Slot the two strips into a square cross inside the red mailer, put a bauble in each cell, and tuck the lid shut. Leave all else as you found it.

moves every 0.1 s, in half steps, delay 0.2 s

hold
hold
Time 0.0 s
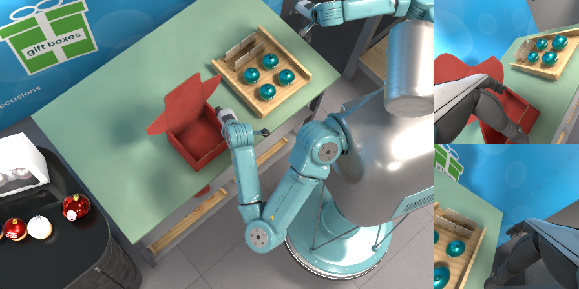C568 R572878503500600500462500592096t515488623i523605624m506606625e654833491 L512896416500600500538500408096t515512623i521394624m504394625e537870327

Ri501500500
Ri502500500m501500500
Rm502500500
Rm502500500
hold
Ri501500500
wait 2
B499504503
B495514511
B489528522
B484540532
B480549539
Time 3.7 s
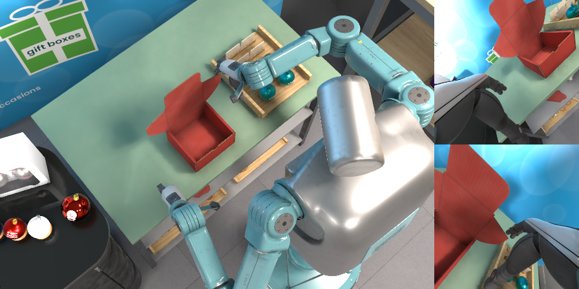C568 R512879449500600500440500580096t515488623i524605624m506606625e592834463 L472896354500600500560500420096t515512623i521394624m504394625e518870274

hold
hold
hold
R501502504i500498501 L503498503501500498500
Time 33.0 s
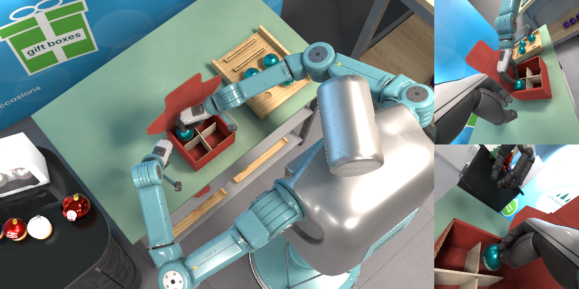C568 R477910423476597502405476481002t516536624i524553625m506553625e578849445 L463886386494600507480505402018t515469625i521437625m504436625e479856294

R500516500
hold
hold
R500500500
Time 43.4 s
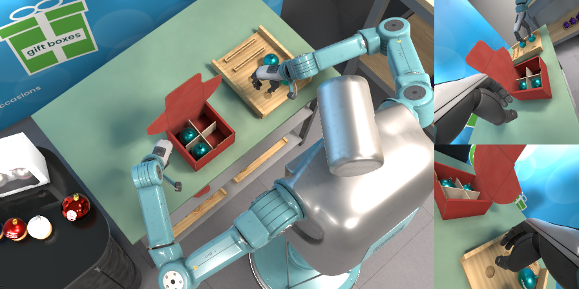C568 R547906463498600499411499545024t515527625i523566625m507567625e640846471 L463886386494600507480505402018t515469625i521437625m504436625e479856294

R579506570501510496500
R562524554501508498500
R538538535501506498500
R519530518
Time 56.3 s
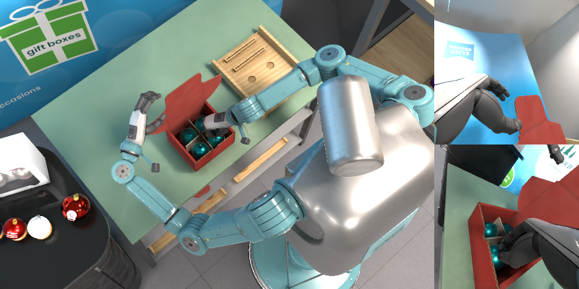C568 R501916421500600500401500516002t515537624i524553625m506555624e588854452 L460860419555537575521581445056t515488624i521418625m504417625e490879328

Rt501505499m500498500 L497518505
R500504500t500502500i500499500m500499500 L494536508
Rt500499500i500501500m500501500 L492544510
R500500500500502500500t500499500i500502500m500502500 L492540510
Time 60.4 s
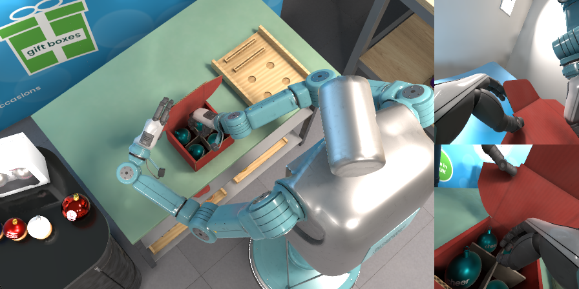C568 R486915425475597497433485572016t515532624i523563625m507564625e582863436 L464871421534530589472594479055t520487624i520417625m504417625e497883338

L505514497520500528500t489504499i502501500
Rt500489502 L505518497518500530500
Rt500489502 L505524497516498531500t491505499e495498497
Rt500488502 L509544494514496527500t493506500
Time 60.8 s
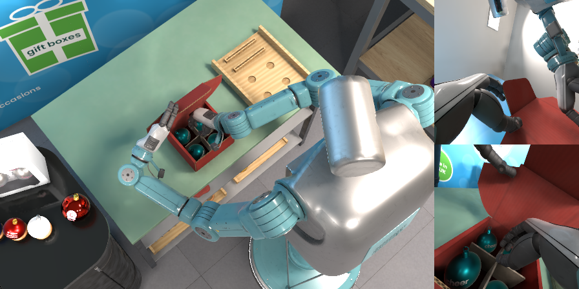C568 R486915425475597497433485573017t516532624i523563625m507564625e582863436 L467873420527521594453588494054t516486624i521418625m504417625e498884339

L512564491508492523500
L513574493504492515500t498506500i500501500
Rt500488502 L509566495498494509500t500504500i500502501
L499526498489496499500t502503500
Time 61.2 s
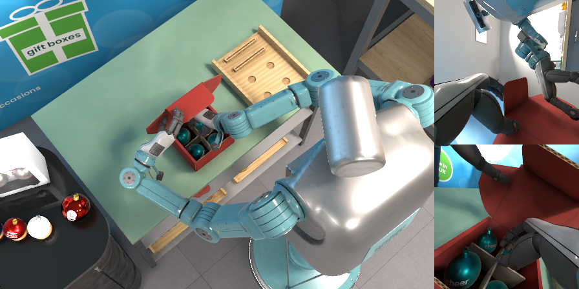C568 R486915425475597497433485573017t515531624i523563625m507564625e582863436 L469882418520517597438578499058t509489624i522416625m504417625e500885337

Rt500487502 L491484498481498491500t505497500m500501500
L484458496477498483500t505491500i499505499m500503500
L480450495476498480500t504491500
L480448495474498480500i499505499m500502500
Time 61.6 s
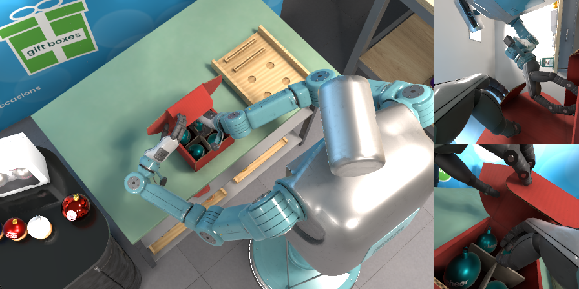C568 R486915425475597497433485573017t515531624i523563625m507564625e582863436 L469886417518523596439579493061t511492624i522416626m504417625e501886335

L482452496474498480500t501503500i500499500m500499500
Rt499487502 L478472495475492478500
L474496495477488475500
L470510496475486476500
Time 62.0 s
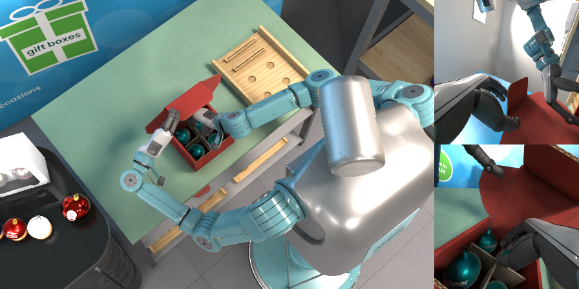C568 R486915425475597497433485573018t515531624i523563625m507564625e582863436 L465875416521539590452584475051t515485624i521419625m504419625e498885330

L470512498475486476500
L470512498475486476500e488492476
L470512496477486475500e485492475
L470514496475486476500
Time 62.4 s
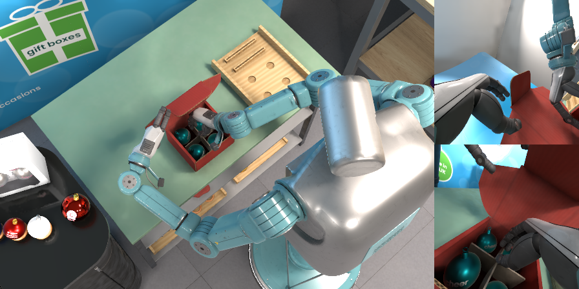C568 R486915425475597497433485573018t515531624i523563625m507564625e582863436 L460877415520551584471585456055t515488624i521418625m504418625e496884325

L470514498475486476500
Rt499486502 L470512498475486476500
L470512498475488476500
Rt499486501 L469512500475488476500
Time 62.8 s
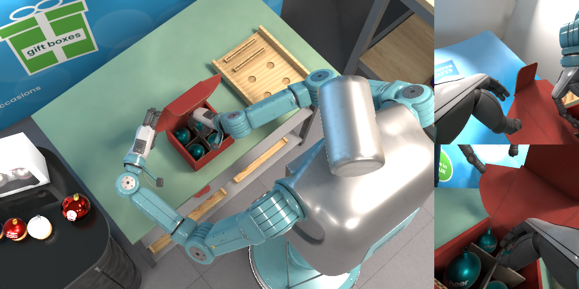C568 R486915425475597497433485573018t515531624i523563625m507564625e582863437 L455879413522560577489580441055t515488624i521418625m504418625e494882322

L469514500475486476500
L469514500475486476500
L469514502475486476500
L469512506475486476500
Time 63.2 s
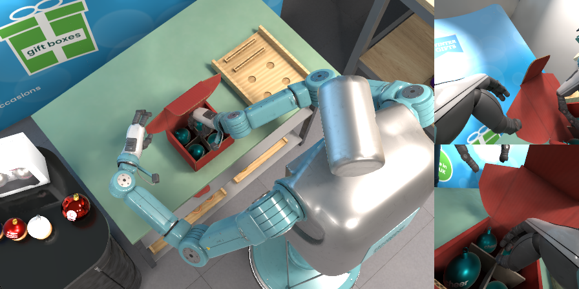C568 R486915425475597497433485573018t515530623i523563625m507564625e582863436 L448882412528569566511566426055t515488624i521418625m504418625e488878319

Rt499487503 L469514508475486476500
L470514512475486476500
L469516516475486476500
L469516525475486476500
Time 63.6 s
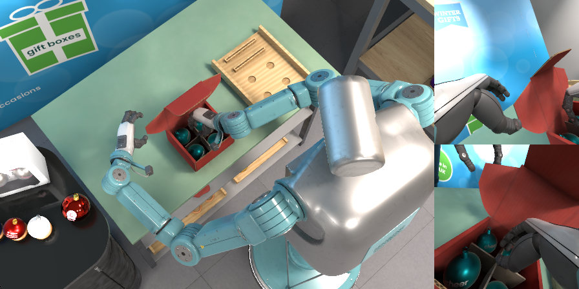C568 R486915425475597497433485573018t515530623i523563625m507564625e582863436 L442885413535575556529548418055t515488624i521418625m504418625e483873321

L471518532475486478500
L485520535473486478500
L499526533475486476500
Rt499487503 L512530530475486478500
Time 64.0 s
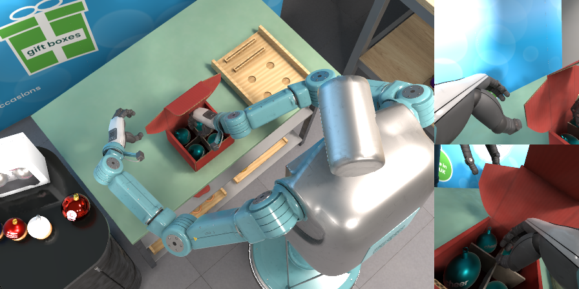C568 R486915425475597497433485573018t515530624i523563625m507564625e582863436 L437888418543577547544527415055t515488624i521418625m504418625e478867329

L521530525478488481500
Rt499488502 L517520516487494489500
L506510507497498495500
hold
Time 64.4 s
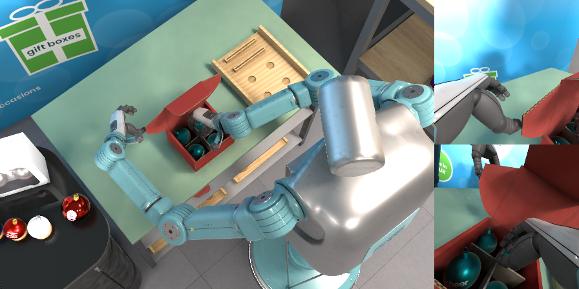C568 R486915425475597497433485573018t515531625i523563625m507564625e582863436 L440893423551577539554507416055t515488624i521418625m504418625e477866333

Lt500501500
hold
hold
L496502501
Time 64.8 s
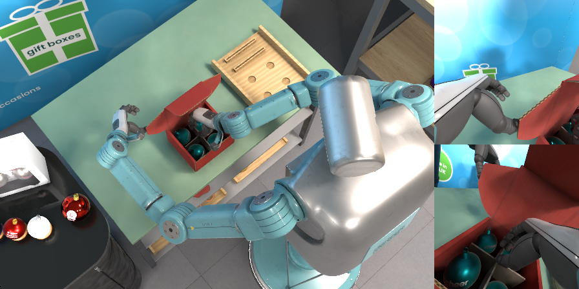C568 R486915425475597497433485573018t515531624i523563625m507564625e582863436 L441894424552576538555504416056t515488624i521418625m504418625e477866333

L496504501
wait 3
L506504492
L514504482
L517504477
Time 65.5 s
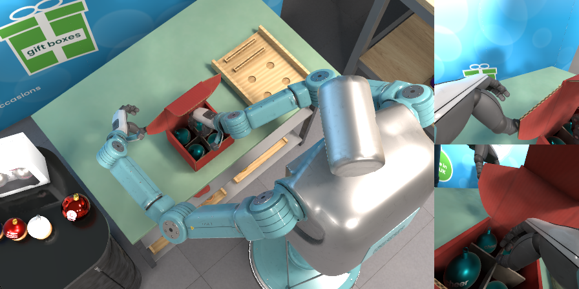C568 R486915425475597497433485573018t515531624i523563625m507564625e582863436 L441894423552576538555505416056t515489624i521418625m504418625e477867332

L519502476
L527504478
L536504478t501500501
L543504482
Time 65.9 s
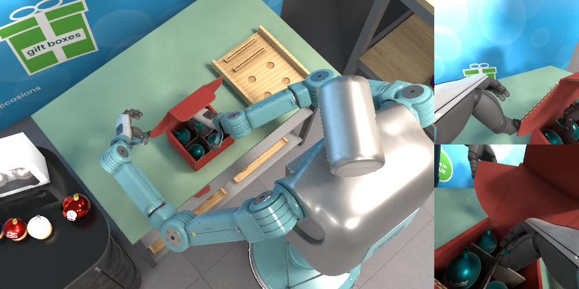C568 R486915425475597497433485573018t515531624i523563625m507564625e582863437 L445894419552576538555505417056t514488624i521418625m504418625e479869325

L546504488t502502501
L548504495
L549502506t503504500
L548500516
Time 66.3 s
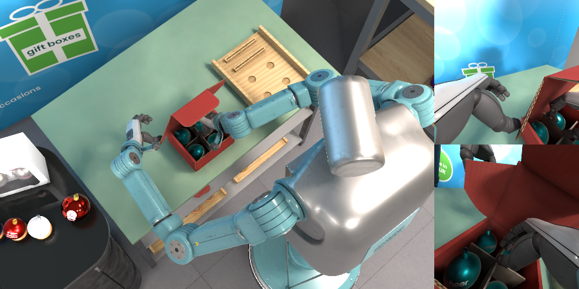C568 R486915425475597497433485573018t515531624i523563625m507564625e582863437 L454895415552577538555505416054t514486625i521418625m504418625e483872317

L542498526
Rt500488501 L534498534t504503500
L523498533
R504522501e499500498 L502500508
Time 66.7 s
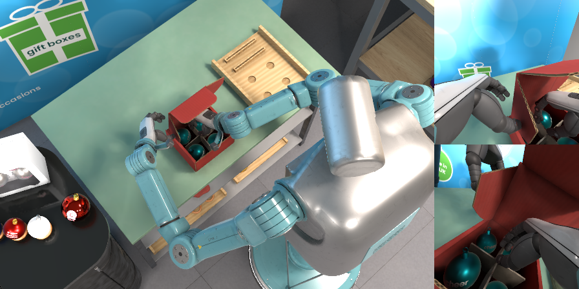C568 R486915425475597497433485573018t515531624i523563625m507564625e582863436 L464894419552577538555505416056t514489625i521418625m504418625e485874318

R502518501 L478502481
R502514499 L457504472
R502510499 L446502477
R502508499t499490503 L440500485t501500499
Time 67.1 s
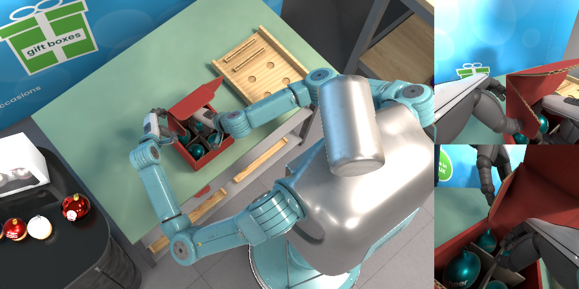C568 R486915425475597497433485573019t516530623i523563625m507564625e582862437 L463894419552576538555504416058t516490625i521418625m504418625e484873318

R502506499 L443500488t500499499
R502504499t498492502 L456498491t498498500
R502504499 L471494491
Rt498494501 L484494496
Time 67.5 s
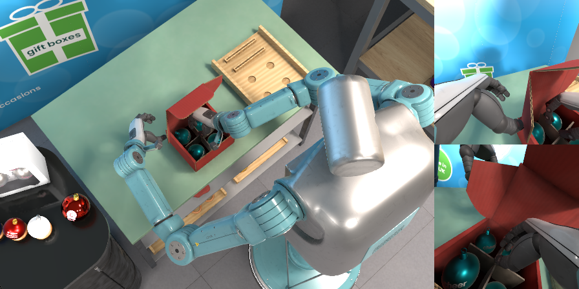C568 R486915425475597497433485573020t516528625i523563625m507564625e582862437 L452894416552576538555504416057t517490624i521418625m504418625e481870320

R501504498
Rt499496501 L500502500
Rt499497500
R502506499t499499500
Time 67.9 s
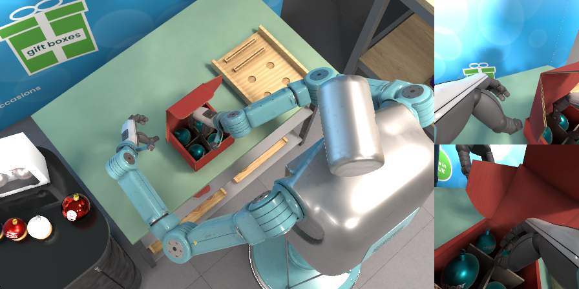C568 R486914425475597497433485573022t515526626i523563625m507564625e582862437 L449893415552576538555504416056t516489624i521418625m504418625e480869320

hold
Rt499500500
hold
Rt500501500 L500500500
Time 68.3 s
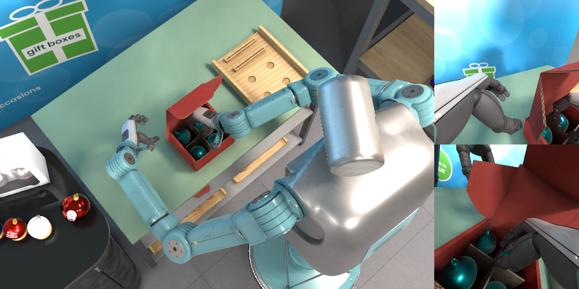C568 R486914425475597497433485573022t515526625i523563625m507564625e582862437 L449893415552576538555504416056t516489624i521418625m504418625e480870320

Rt500502500
Rt500502499
Rt500502499
Rt500503499
hold
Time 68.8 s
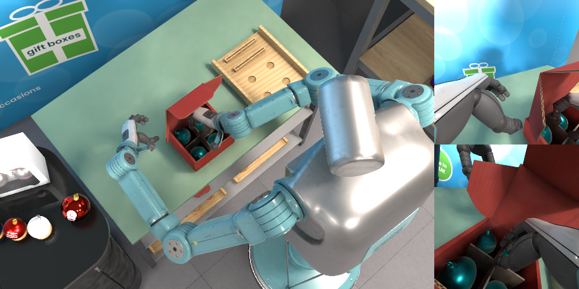C568 R486915425475597497433485573019t515529625i523563625m507564625e582862437 L449893415552576538555504416056t516489624i521418625m504418625e480870320

hold
hold
hold
hold
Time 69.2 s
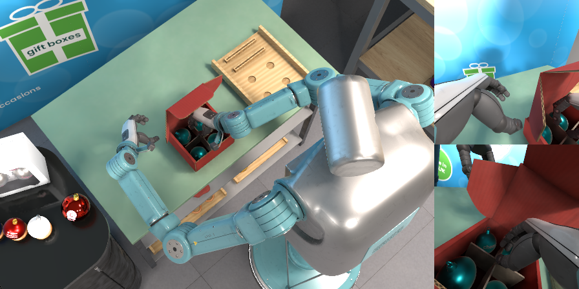C568 R486915425475597497433485573018t515530624i523563625m507564625e582862437 L449893415552576538555504416056t516489624i521418625m504418625e480869320

hold
hold
hold
R519476495t499496500i500504500m500503500 L492500471t500497500i500503500m500503500
